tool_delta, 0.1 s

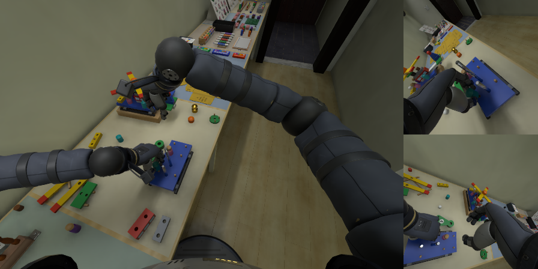R -131 347 365, 0 100 0, -68 0 73, 33, tips 15 23 124, 24 71 125, 7 71 125, -10 41 66, -21 39 59. L -168 544 284, 0 100 1, -45 1 -89, 17, tips 15 -32 124, 24 -63 125, 6 -65 125, -10 -43 56, -22 -42 51. Base. Head 0 52. Camera 621, 0 78 62, 100 0 0

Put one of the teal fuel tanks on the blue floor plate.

R500500500500500500501t500500500i500499500m500500500r500500500l500500500 L501500502500501500485t501490497i499504499m500507497r500500500l500500500 B500500500 E500499
